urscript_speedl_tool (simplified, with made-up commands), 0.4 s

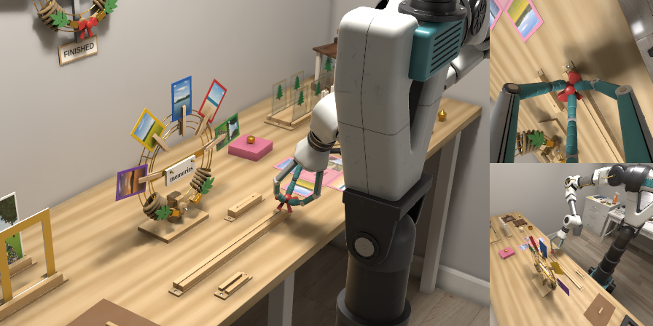R 120 867 1518, -27 89 36, -19 32 -93, 13, tips 0 -15 198, 9 6 198, -10 7 198. Base. Camera 938, 1 46 89, 100 -2 0

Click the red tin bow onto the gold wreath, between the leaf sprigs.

speedl(in_tool([-0.093, 0.052, 0.008, 0.41, -0.35, -0.45]), a=5)
rq_move(255)
set_thumb([0.000, 0.000, 0.000])
set_index([0.000, 0.000, 0.000])
set_middle([0.000, 0.000, 0.000])
set_base([0.000, 0.000, 0.000])
